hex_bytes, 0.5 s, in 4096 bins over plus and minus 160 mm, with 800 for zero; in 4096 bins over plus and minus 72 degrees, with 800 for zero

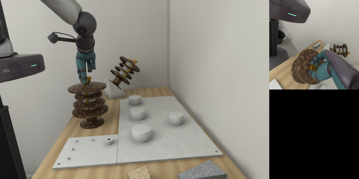R -214 162 719, 0 100 0, -36 0 93, 18, tips 15 30 124, 24 62 125, 7 64 125, -10 40 63, -21 39 56. Base. Camera 1197, -1 28 96, 100 5 0

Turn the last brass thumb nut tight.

7F98027F78007F9E25F9E80281A7FE8027F28018008008008027FD7D27F78027DB800800800
